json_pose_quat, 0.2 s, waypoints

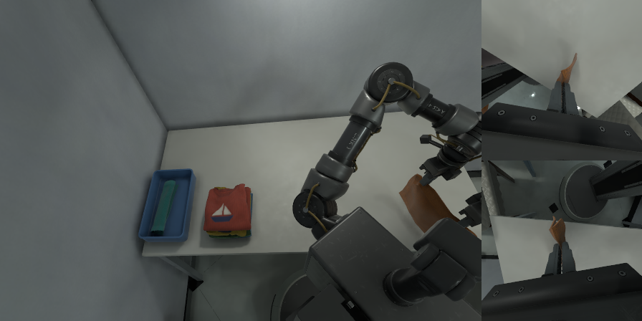R 408 -18 231, -13 3 -99, -95 29 13, 4. L 454 133 230, -12 4 -99, 95 -29 -12, 4. Base. Camera -198 77 1074, 22 52 -83, 81 -57 -14
{"right": {"position": [0.408, -0.018, 0.231], "rotation": [0.041, 0.595, -0.801, -0.050], "gripper": 0.004}, "left": {"position": [0.454, 0.133, 0.230], "rotation": [0.049, -0.802, -0.594, 0.037], "gripper": 0.004}, "base": [0.000, 0.000, 0.000]}

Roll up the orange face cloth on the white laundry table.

{"right": {"position": [0.390, -0.035, 0.252], "rotation": [0.054, 0.642, -0.763, -0.055], "gripper": 0.002}, "left": {"position": [0.419, 0.120, 0.252], "rotation": [0.055, -0.764, -0.641, 0.050], "gripper": 0.001}}
